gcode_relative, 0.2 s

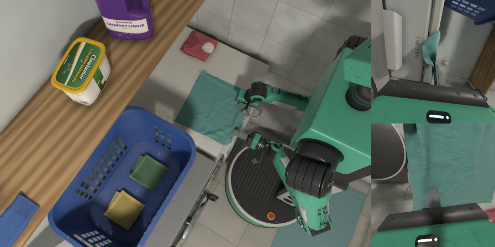R 389 -116 16, 28 -2 -96, 94 23 27, 0. L 341 32 4, 100 2 -7, 7 0 100, 7. Base. Camera 293 577 1403, 19 -31 -93, -87 -49 -2

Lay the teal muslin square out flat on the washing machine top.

T2 G91 G1 X0.0 Y0.0 Z0.0 A0.0 B0.0 C0.0 S8.5
